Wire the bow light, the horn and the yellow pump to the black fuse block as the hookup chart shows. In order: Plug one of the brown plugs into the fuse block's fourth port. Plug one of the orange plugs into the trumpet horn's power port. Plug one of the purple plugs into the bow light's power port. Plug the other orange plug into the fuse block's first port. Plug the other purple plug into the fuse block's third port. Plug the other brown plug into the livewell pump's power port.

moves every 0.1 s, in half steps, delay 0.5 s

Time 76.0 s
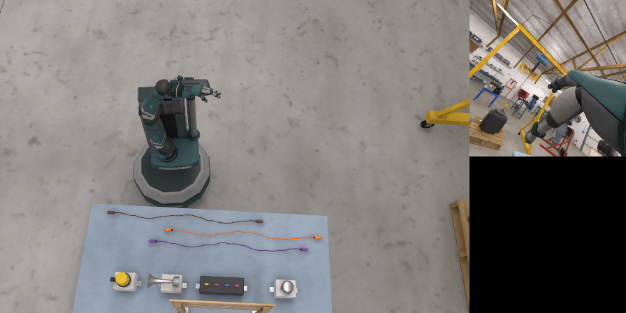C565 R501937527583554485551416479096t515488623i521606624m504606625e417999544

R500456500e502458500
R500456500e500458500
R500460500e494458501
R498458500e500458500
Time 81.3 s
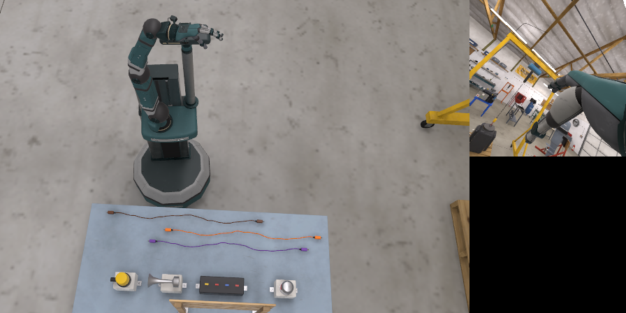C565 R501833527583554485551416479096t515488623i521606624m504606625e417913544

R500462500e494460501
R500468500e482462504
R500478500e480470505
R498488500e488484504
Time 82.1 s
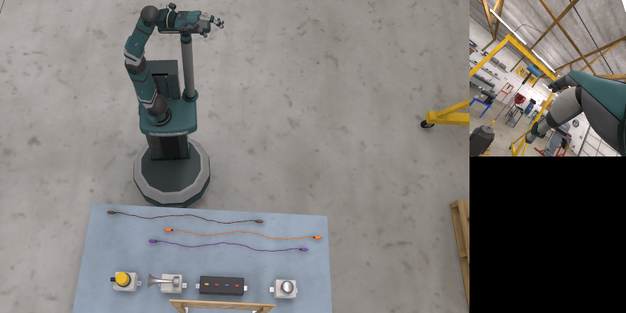C565 R501817527583554485551416479096t515488623i521606624m504606625e414897545

hold
hold
Ri501500500m501500500
Ri502500500m502500500
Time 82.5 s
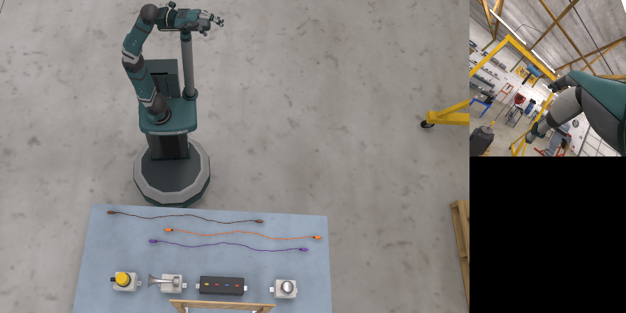C565 R501816527583554485551416479096t515488623i521606624m504606625e414896545

hold
hold
Ri501500500
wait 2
R503506496500502502500t500506501i500491501m500493500
R509516489503504506500t500511501i500485501m500488500
R515530478506508511500t500514501i500486500m500488500
R522542467508510517500t500513500i500489500m500488500
R528558456511514525500t500512500i500488500m500488500
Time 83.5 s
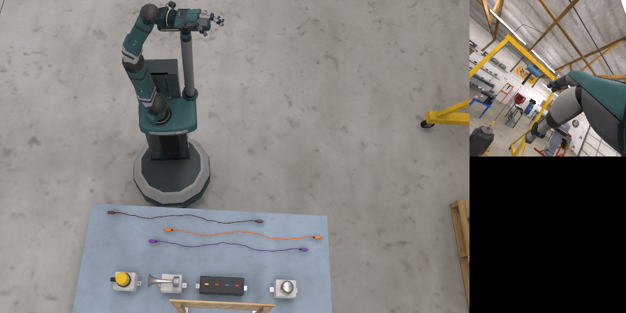C565 R501816527583554485551416479096t515488623i524605624m506606625e414896545

R535570445514516528500t500512500i500495500m501488500
R540578440516516530500t500506500i500495500m501495500
R540580436516516530500t500504500i500497500m500495500
R540582434518516530500i500498500m500498500
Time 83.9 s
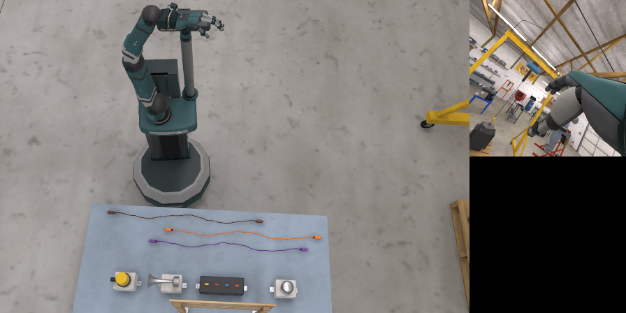C565 R503821524579559483555420475077t515500624i524590625m506594625e414896545

R539584432520516530500t500511499i500494500m500493499
R541584432520516532500t500504500i500498500m500498500
R541584432520514532500t501511499i500494500m500494499
R541584432520514530500t500496500i500502500m500502500
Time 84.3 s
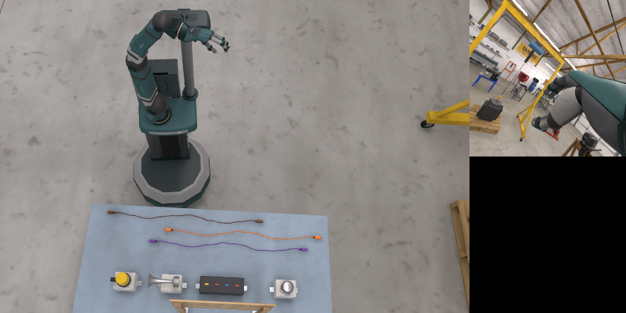C565 R511837512563576483566436460055t515512624i524582625m507583625e420895545

R537584432520514528500t500495500
R528586434519514524500
R518590437519516522500
R502592441516516516500
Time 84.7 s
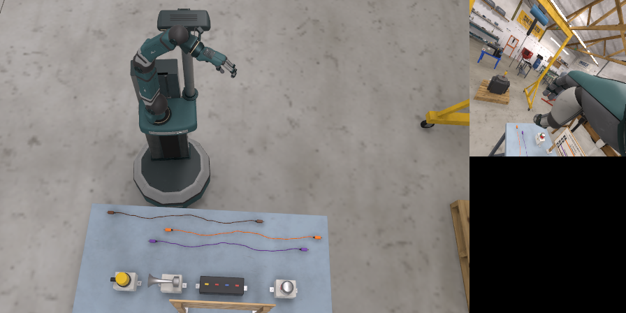C565 R519856499543590489572459444044t515519624i524577625m507578625e431894540

R492596443514518512500
R479596448511518507500
R471598449509520505500
R465600450508520503500
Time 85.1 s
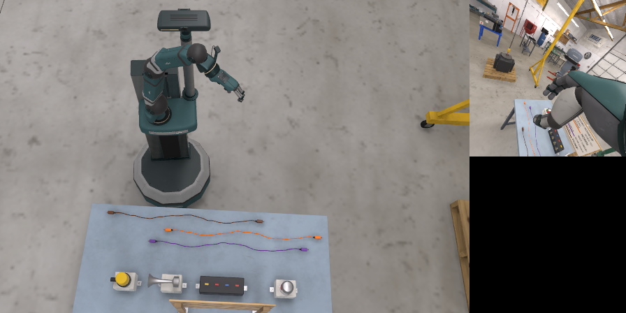C565 R526875485524597500571483432049t515515624i524579625m507579625e439895534

R465600450508520503500
R465598450508520503500
R465598450506520501500
R465600450508520501500
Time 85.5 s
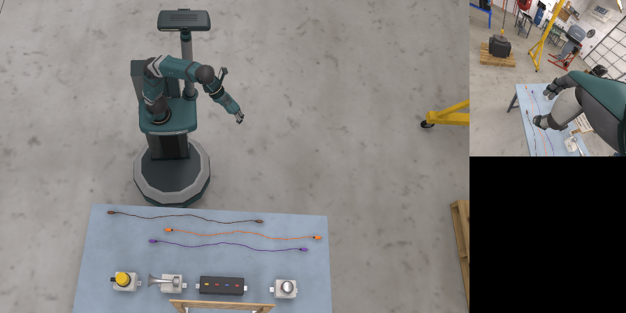C565 R524896474517598508563496422050t515515624i524579625m507579625e434895537

R463600450508520503500
R465600450508520503500
R465600450508520501500
R463600450508520501500
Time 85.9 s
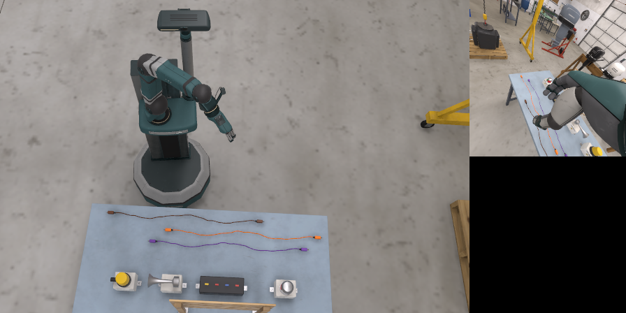C565 R517917465517598512550502413050t515515624i524579625m507579625e430894541

R461600453506520501500
R458600457504518499500
R453600464502518500500
R448596471500516498500
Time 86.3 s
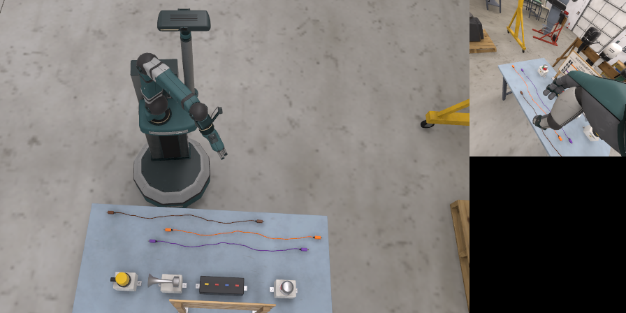C565 R511939455517597516536509407050t515515624i524579625m507579625e431894540

R442596475496514499500
R437596480494514499500
R435596482494514497500
R433596485492514497500
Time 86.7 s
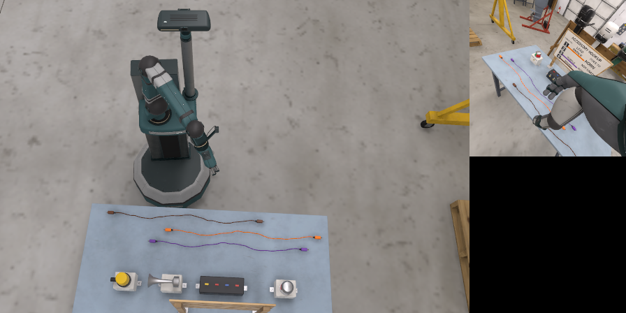C565 R503961446520596518523513404050t515515624i524579625m507579625e433895536

R433596485492514497500
R434596487492514499500
R436596486492514499500
R435596484492514499500
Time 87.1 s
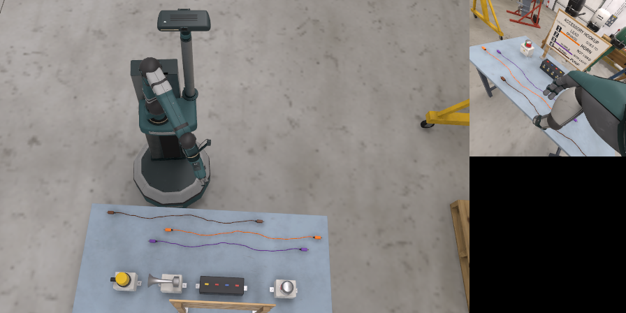C565 R491982442523596513512511401050t515515624i524579625m507579625e434895534

R433598485492514499500
R436596486492514499500
R440590488492514499500
R446576489494512501500
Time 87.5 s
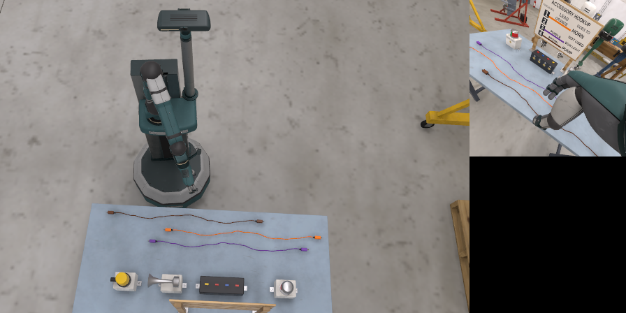C565 R478999439526596505502505400050t515515624i524579625m507579625e436896526

R456562490494510501500
R469544492
R479528495496504501500
R488512498
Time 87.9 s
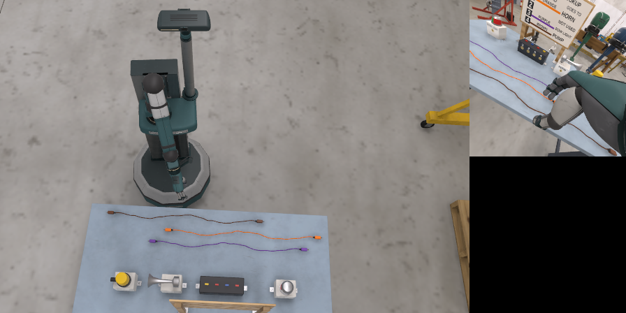C565 R466999436527596497492500400050t515515624i524579625m507579625e438900510

hold
hold
hold
hold
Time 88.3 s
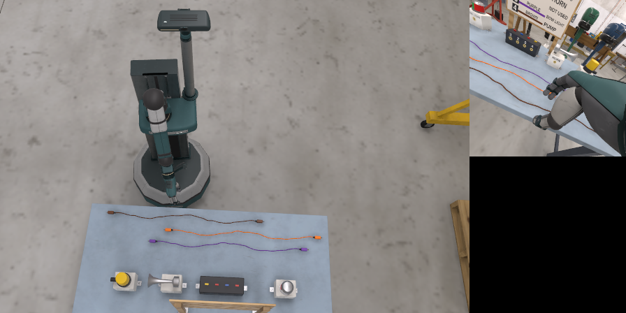C565 R458999434527596492486496401050t515515624i524579625m507579625e438905499

B500500504
B500500511
B500500520
B500500529
R502500502 B500500537
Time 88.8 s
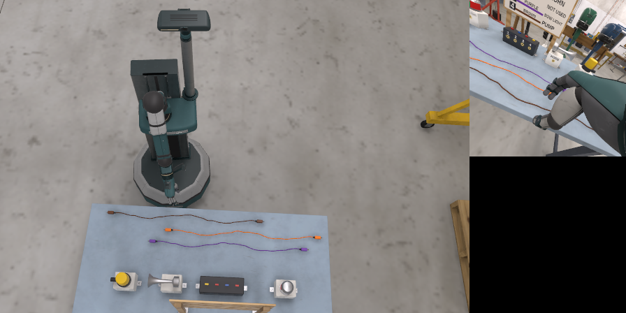C565 R457999434527596491485495401050t515515624i524579625m507579625e438906499

B500500544
B500500551
B500500557
B500500562
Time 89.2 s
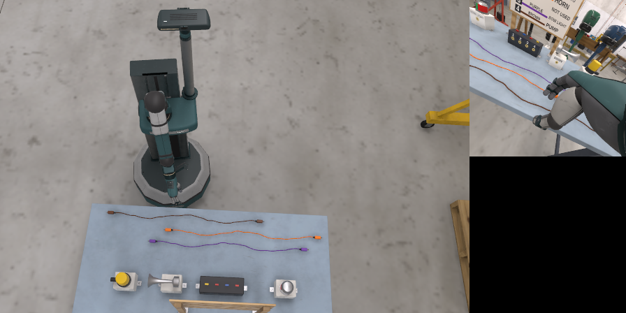C565 R464999435527596493490495401050t515515624i524579625m507579625e441906499

B500500568
R502500500 B500500573
B500500577
B500500580
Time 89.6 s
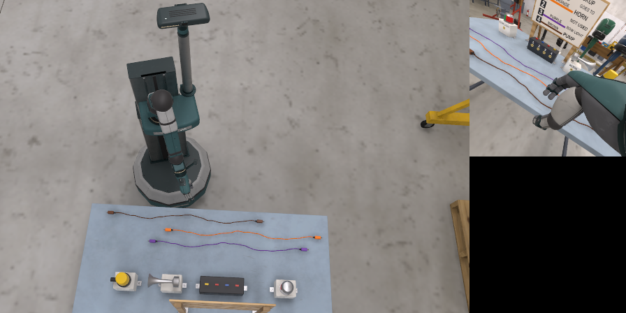C565 R481999442528596497505495400050t515515624i524579625m507579625e449906502

B500500582
B500500583
B500500585
B500500584
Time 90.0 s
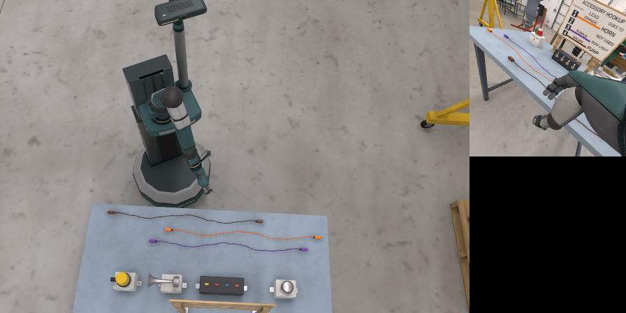C565 R504999456528596503526495404050t515515624i524579625m507579625e460906507

B500500583
B500500581
B500500579
B500500575
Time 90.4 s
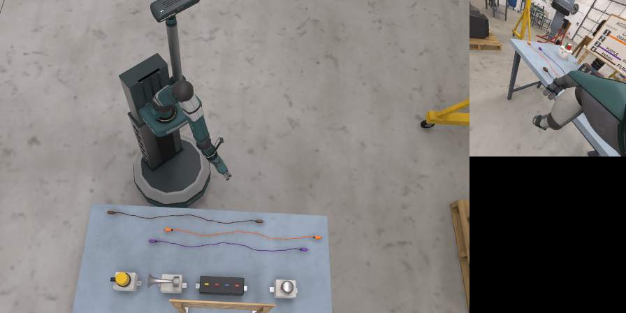C565 R527999477526596510549495413050t515515624i524579625m507579625e471906516

B500500571
B500500565
B500500559
B500500553
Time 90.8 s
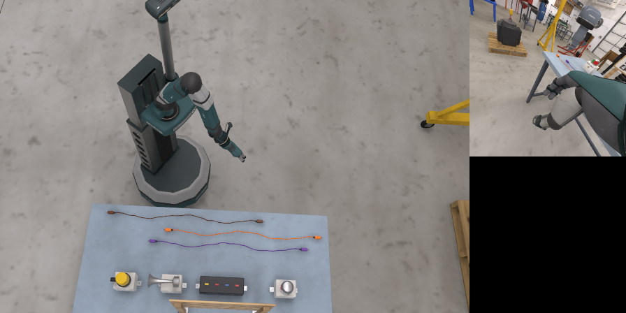C565 R543999503523596516569495427050t515515624i524579625m507579625e480906528

B500500546
R500500498 B500500540
B500500532
B500500523
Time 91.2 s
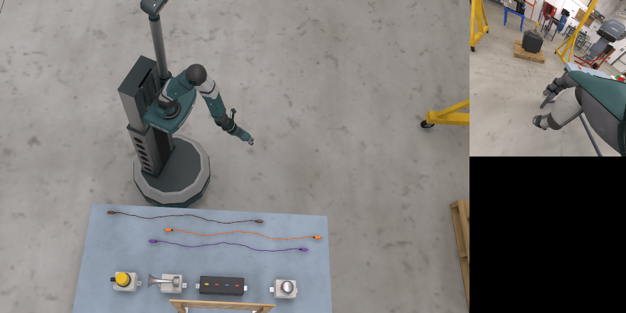C565 R551999526520596520582495443050t515515624i524579625m507579625e484906538

B500500515
R500500498 B500500507
hold
hold
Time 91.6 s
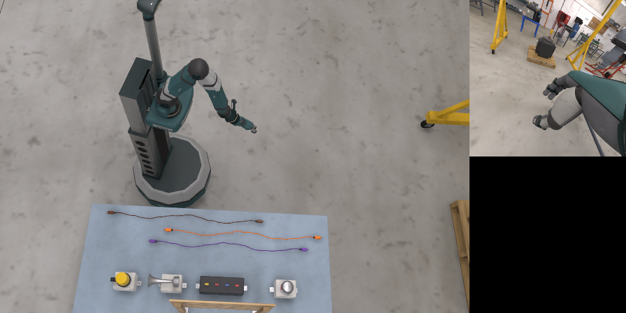C565 R554999541517596522588495453050t515515624i524579625m507579625e486906545

hold
B503500496
B511500486
B520500473
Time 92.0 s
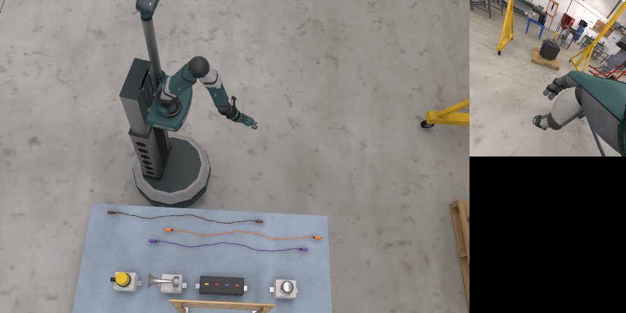C565 R554999545516596523589495455050t515515624i524579625m507579625e486906546

B529499461
R502502498 B536498450
B543498442
R501500496 B549497435
B554497429
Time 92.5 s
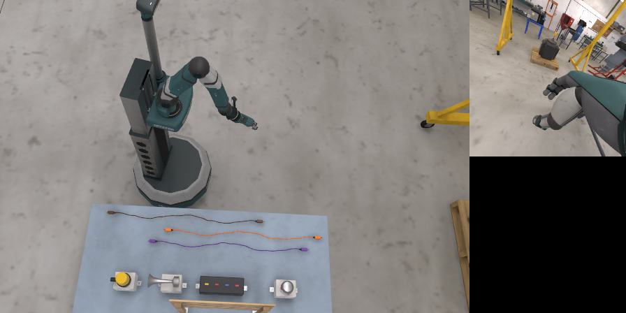C565 R556999541517596522588495453050t515515624i524579625m507579625e490906543

B557496425
B559496422
B559496421
B557496424
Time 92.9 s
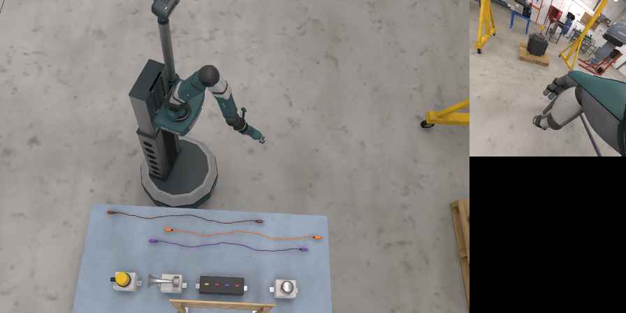C565 R568999516520596519580495440050t515515624i524579625m507579625e504906527

B555496427
B551496432
B546497440
B539498450
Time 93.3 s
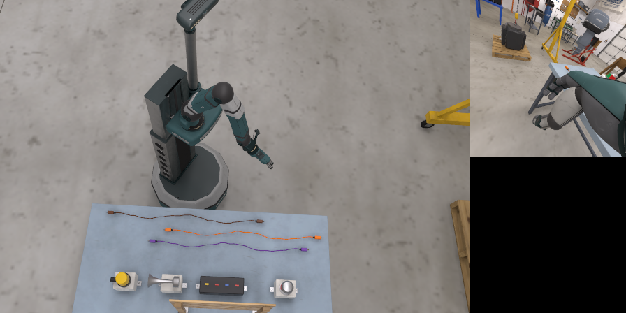C565 R579999477524596514564495423050t515515624i524579625m507579625e519906502

B532498460
R498500502 B523499470
B514499482
R499498504
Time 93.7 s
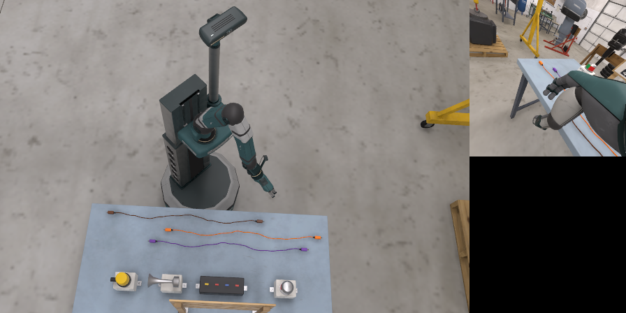C565 R580999438526596509546495411050t515515624i524579625m507579625e527906477

hold
hold
hold
B500500500
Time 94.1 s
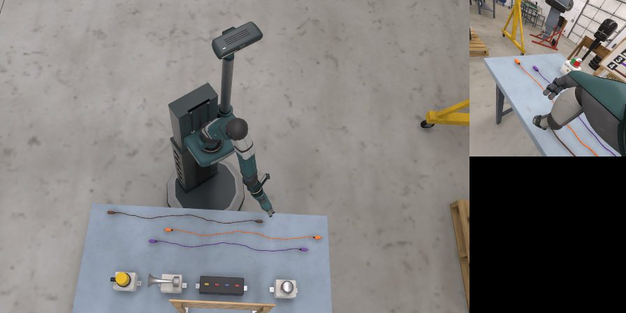C565 R578999418527596506536495407050t515515624i524579625m507579625e529906465

R499506492502502500500
R494514485502504502500
R485526476502506502500
R476536471502510500500
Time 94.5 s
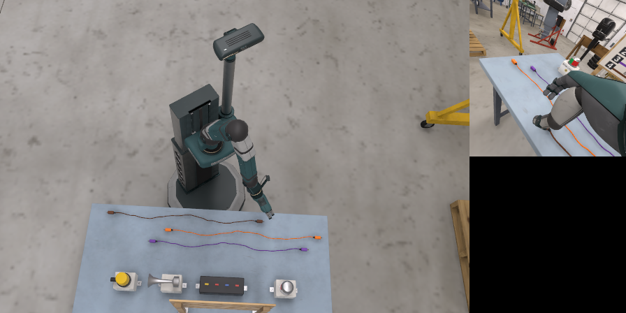C565 R577999418528596506535495407050t515515624i524579625m507579625e529906465

R470546470500512500500
R466552470500512500500
R469548478498508500500
R476540487496506499500
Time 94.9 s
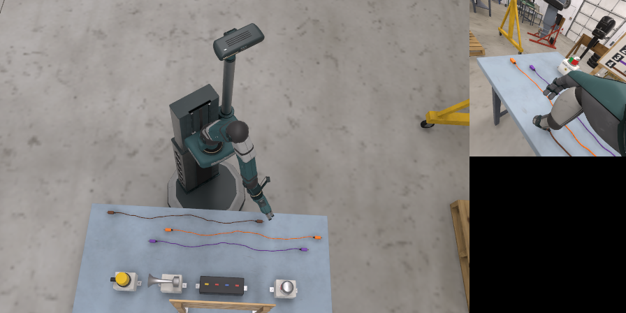C565 R577999416527596506534497406050t515515624i524579625m507579625e530908462

R485528494
R494518497
hold
hold
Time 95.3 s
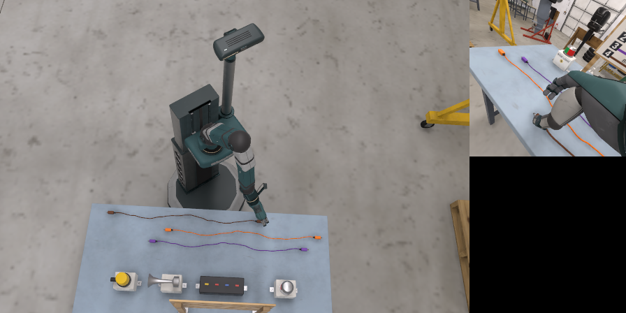C565 R571999410527596505526497403050t515515624i524579625m507579625e533915452

R498500500
hold
hold
hold
